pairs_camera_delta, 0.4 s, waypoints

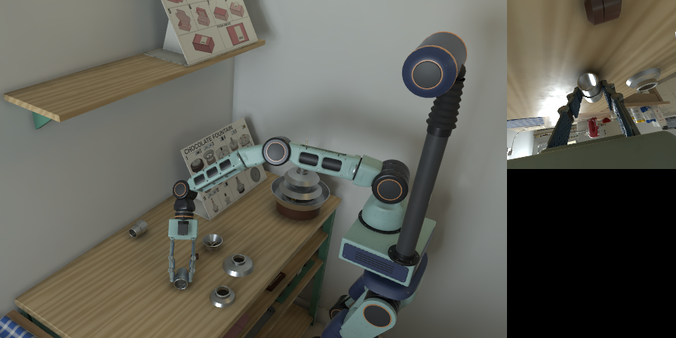R -236 349 1544, -1 98 -21, 100 3 8, 45. Base. Camera 1897, 6 -87 -50

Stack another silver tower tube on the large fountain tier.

position x=+5 y=-18 z=-7 rotation rx=+1.0 ry=+0.1 rz=+0.4 grip=-11 | base forward=+0 left=+0 turn_left=+0.0
